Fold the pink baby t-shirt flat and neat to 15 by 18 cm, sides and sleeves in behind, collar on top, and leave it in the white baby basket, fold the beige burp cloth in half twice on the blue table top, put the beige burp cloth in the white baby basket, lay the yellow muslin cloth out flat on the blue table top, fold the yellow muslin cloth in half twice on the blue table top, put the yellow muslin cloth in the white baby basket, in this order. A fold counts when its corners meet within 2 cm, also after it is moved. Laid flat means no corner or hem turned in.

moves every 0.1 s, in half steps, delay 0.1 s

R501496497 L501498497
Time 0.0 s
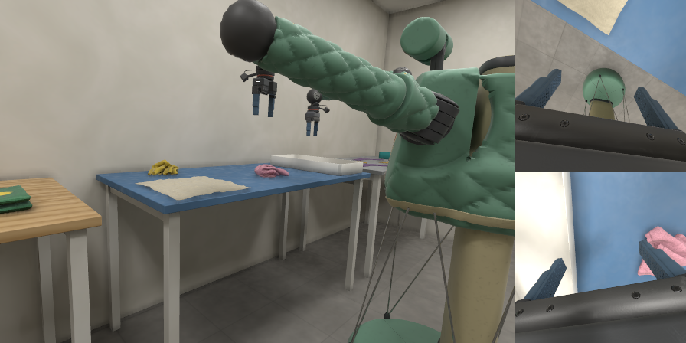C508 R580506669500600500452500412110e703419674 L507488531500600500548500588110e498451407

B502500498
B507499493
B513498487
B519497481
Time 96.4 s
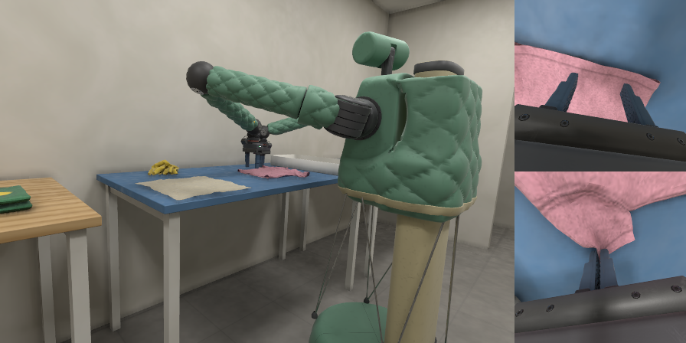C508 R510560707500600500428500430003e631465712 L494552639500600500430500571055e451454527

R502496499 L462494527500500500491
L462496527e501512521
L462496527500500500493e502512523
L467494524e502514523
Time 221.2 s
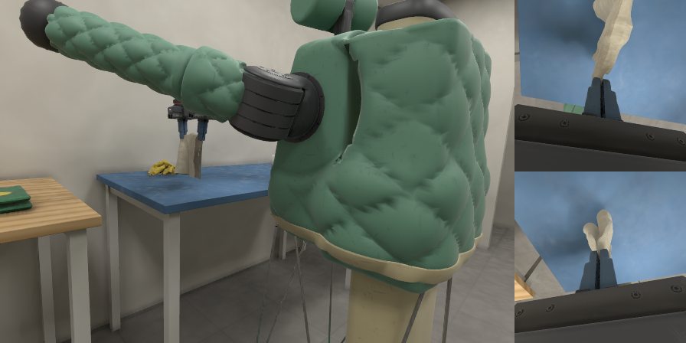C508 R423514562507599492571501570003e540449601 L447514536489599511572500570003e383445426

hold
hold
hold
hold
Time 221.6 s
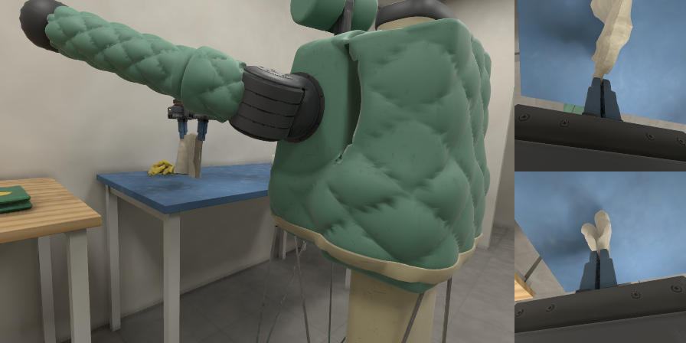C508 R423514562507599492571501570003e540449601 L447514535489599511572500570003e383445426

hold
hold
hold
hold
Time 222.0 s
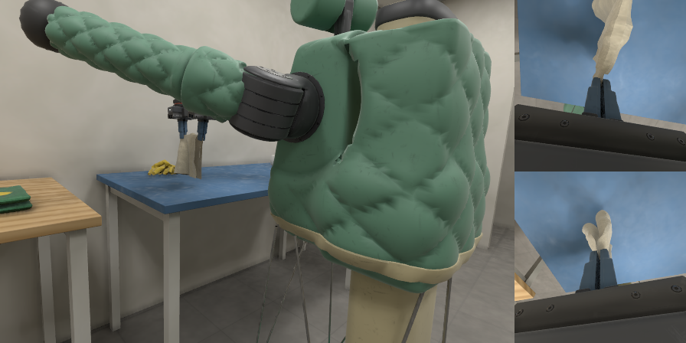C508 R423514562507599492571501570003e540449601 L447514536489599511572500570003e383445426

hold
hold
hold
hold
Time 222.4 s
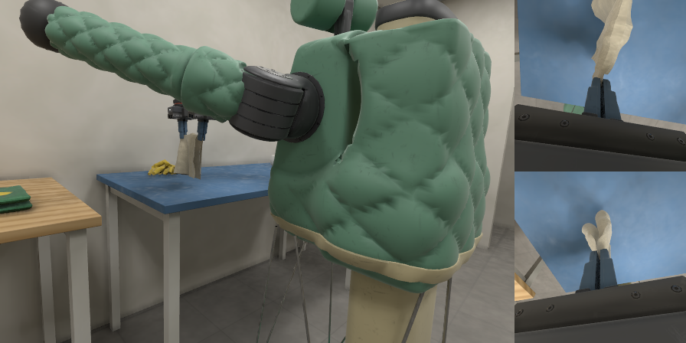C508 R423514562507599492571501570003e540449601 L447514536489599511572500570003e383445426

hold
hold
R505502502 L505502502498500501500
R510510506499500503500 L509510505497500504500
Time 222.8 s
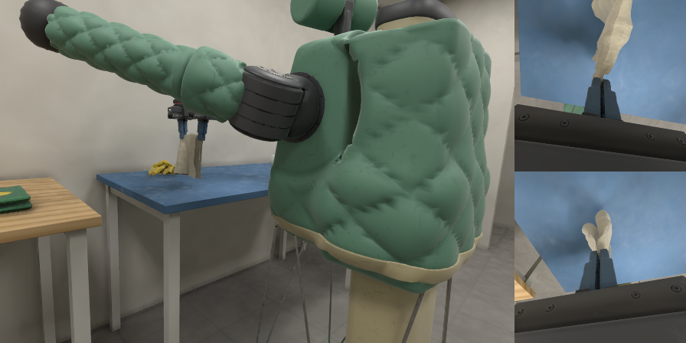C508 R423514562507599492571501570003e541449601 L447514536489599511572500570003e383445427

R512520512496500506500 L513520509495500504500
R516526515494500507500 L519526513494498505500
R519528517492502506500 L521530517494498507500
R520530519493502508500e522534518 L521530517493500508500
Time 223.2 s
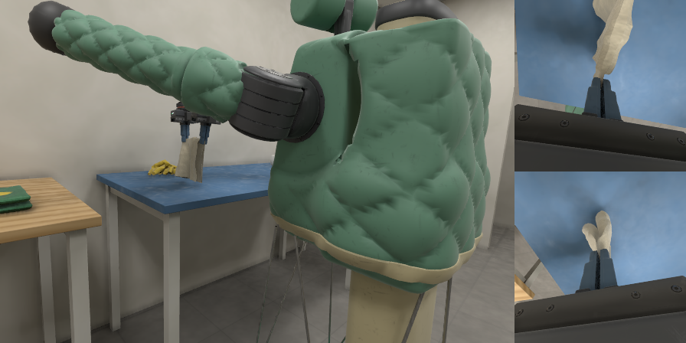C508 R425519565503599489571505570003e546455605 L450519538486599507571505570003e385445435

R522530518493500508500e526534518 L524530517493500508500
R525528519491500509500e530538521 L525530519494500510500e525502566
R526530521491500509500 L526530523492498511500
R527530525490500511500 L527528525490498511500
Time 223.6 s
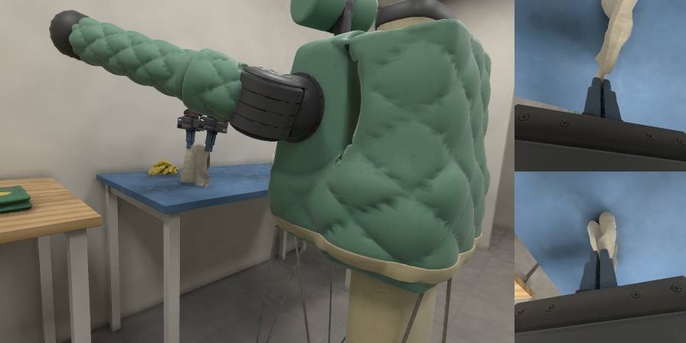C508 R430527569497598482571514569003e555460610 L454527542479598502570514570003e390444448

R529534528488502512500 L530532526490498511500
R531534527488502512500 L531532527490500511500
R529532524490500511500e544544517 L530532526488500512500
R529530524490500511500e540542514 L529532524490498511500
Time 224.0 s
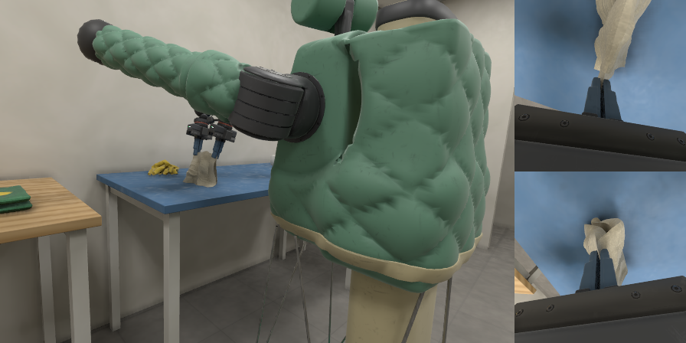C508 R437536576488596473570527566003e567470615 L462535549469595492567527569003e397445465

R526530523490502511500e542546513 L528530522490498511500
R526530521490502511500e541546512 L526530521490498511500
R526530521488500512500 L526530521490500511500
R526530523487500510500 L525530524490500511500
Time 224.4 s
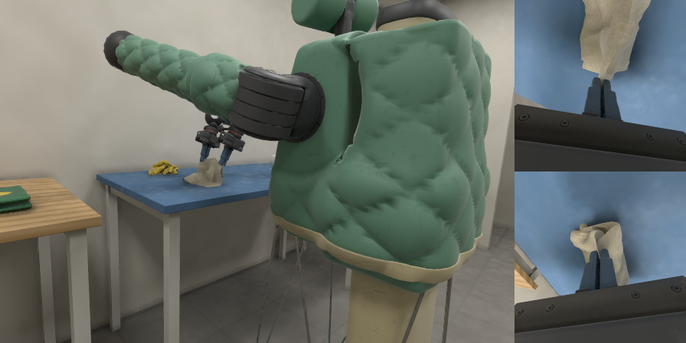C508 R442542581480592467568537564003e579478618 L467542554463592485564537567003e406447479

R526530523489500510500 L525530524490498511500
R523526520490502511500 L525526519491498509500
R522524518492502511500 L524524517491500509500
R521522517491500509500 L521522517492500511500
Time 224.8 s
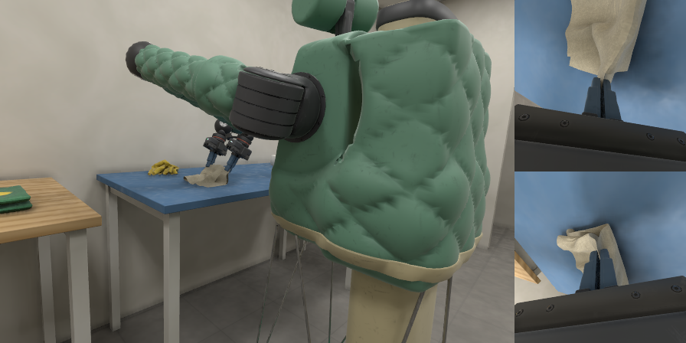C508 R448550587472587459564549559003e589486619 L473549560455586477560549564003e416451491

R518518516491500509500e522532500 L519518517493500508500
R518516516493500508500e522524500 L518516516493500508500
R518516516493500508500 L518514516493498508500e541518540
R518514516493502508500 L518516514494498507500e541520540
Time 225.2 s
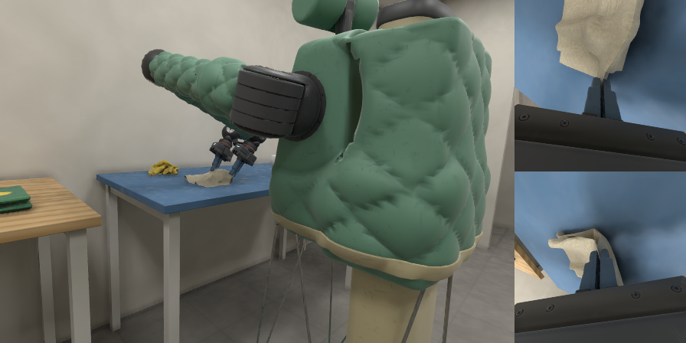C508 R452554591467583454561555556003e596491619 L477554564450582472557555561003e424454500

R516508515494502507500 L516510515496500506500
R513512509495500504500 L516512510495500504500
R508506507495500504500 L510506506495500504500
R506502504 L506502504
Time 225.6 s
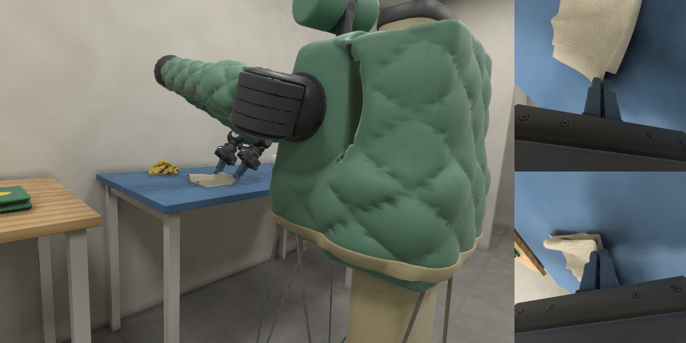C508 R455557594463579451559561553003e601495619 L480556567447578468553560559003e430456505

R504500500 L503500501
hold
hold
hold
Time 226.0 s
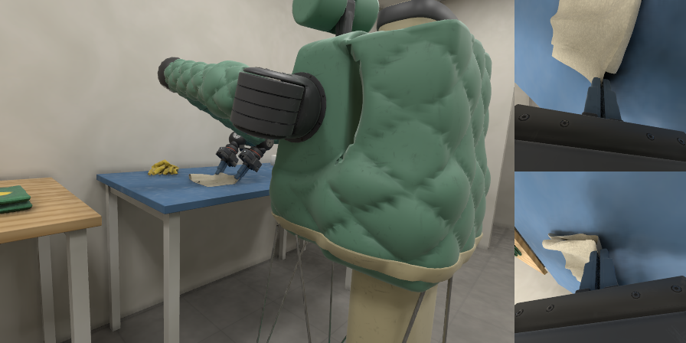C508 R456557595463578450559562553003e601495619 L481557568446578468553561559003e431456506

hold
hold
R497496495 L498496496
L497496495
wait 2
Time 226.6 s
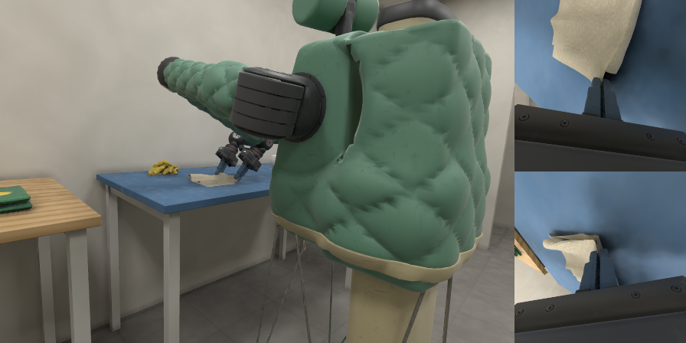C508 R455557594463578450559562553003e601495619 L480557568446578468553561559003e430456505

hold
R497496495500500500510 L498496496500500500506
R495494494500500500515 L497494493500500500515
R495492494 L496492491
R495490494500500500517 L497490493
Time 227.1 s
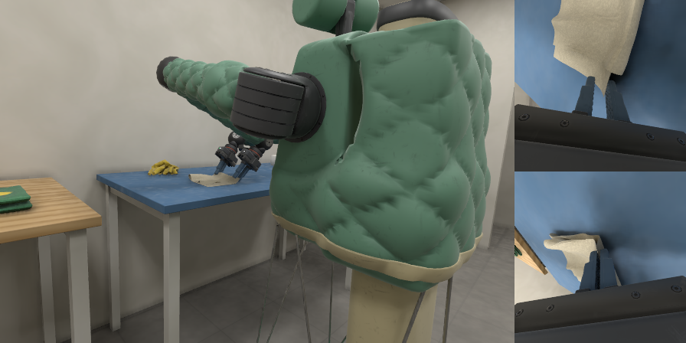C508 R455556594463578450559562553020e600495619 L479556567446578468553561559018e430456505

R497490495 L498490496
R501488497 L501490497500500500503
R504486503 L507486501
R505480506 L512480503
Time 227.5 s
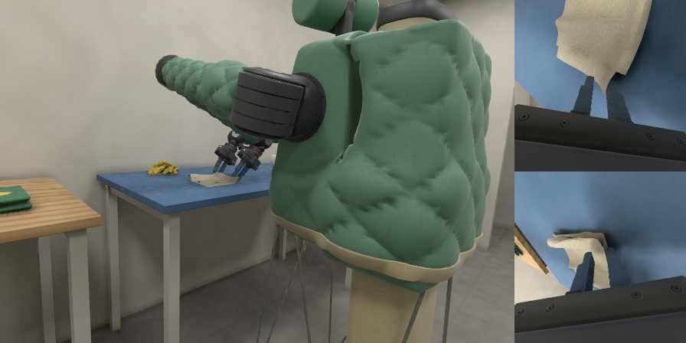C508 R455554594463578450559562552020e601494619 L480554567446578468553561559021e430455504

R510474511 L516474506e529480515
R513468514500500500503 L520470508e544460517
R515466517 L520468508e538470515
R515466517 L517472507500500500503
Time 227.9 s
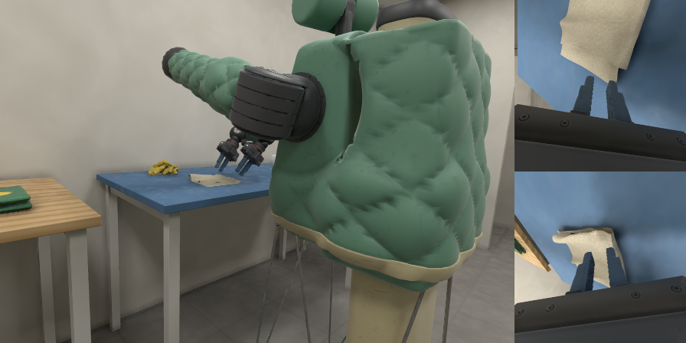C508 R457549598462578450558562552023e603492619 L484549569446578468553561558021e436446506

R514470515 L506478504502498499500
R515474513501502497500 L498486496506494499505
R519476511501506493500 L491488491512490497500
R520476510500510491500e504484500 L485488487516484497504
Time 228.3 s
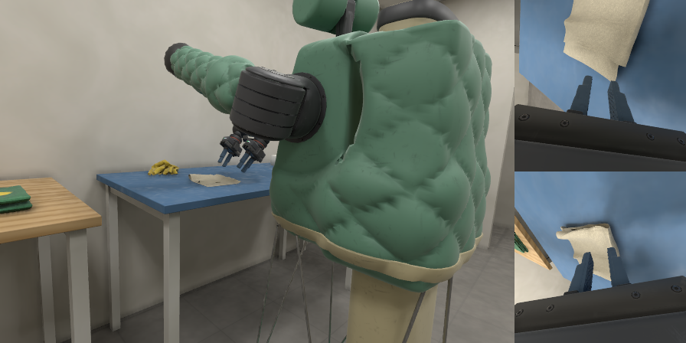C508 R461544601463579451561560551023e607490618 L484546569448580469551558563026e435444504

R520478510499512489503 L482488484520480495500
R523478511500514487504 L479488483523478493500
R522482509500516487500 L477490484523476493500
R520482508500518487500 L477492484522474494505
